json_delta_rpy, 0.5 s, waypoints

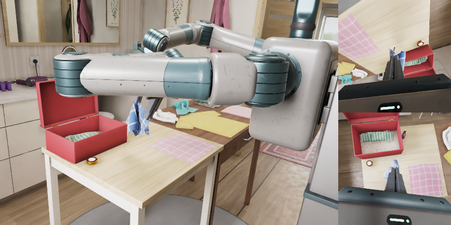R 589 90 259, 39 -11 -91, -27 -96 0, 2. L 513 109 213, 49 -13 -86, 26 96 0, 2. Base. Camera -111 859 534, 55 -78 -30, -80 -59 7

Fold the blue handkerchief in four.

{"right": {"position": {"x": -21.4, "y": -12.0, "z": 12.3}, "rotation": {"roll": 2.2, "pitch": 8.9, "yaw": -20.6}, "grip": 0.00}, "left": {"position": {"x": -15.1, "y": 17.0, "z": 26.2}, "rotation": {"roll": 2.3, "pitch": 9.3, "yaw": -20.6}, "grip": 0.04}, "base": {"forward": -0.2, "left": 0.1, "turn_left": 0.0}}
